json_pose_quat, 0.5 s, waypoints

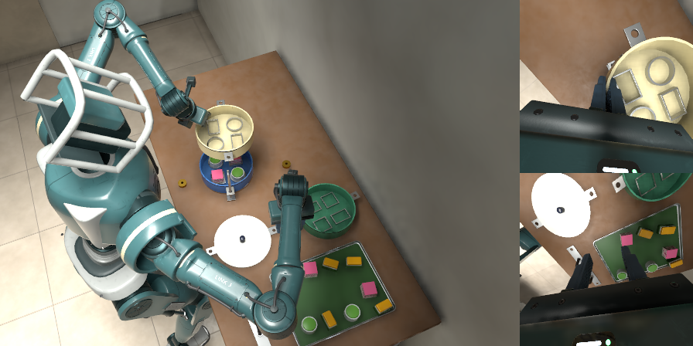R 365 -320 226, 0 0 -100, 88 -48 0, 48. L 394 144 216, 43 20 -88, 41 -91 -1, 5. Base. Camera -53 -742 1435, 32 42 -85, 78 -62 -1
{"right": {"position": [0.365, -0.320, 0.226], "rotation": [0.000, -0.861, -0.508, 0.001], "gripper": 0.048}, "left": {"position": [0.394, 0.144, 0.216], "rotation": [0.053, -0.949, -0.200, -0.239], "gripper": 0.005}, "base": [0.000, 0.000, 0.000]}

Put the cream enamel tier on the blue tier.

{"left": {"position": [0.378, 0.134, 0.179], "rotation": [0.047, -0.951, -0.196, -0.236], "gripper": 0.000}}
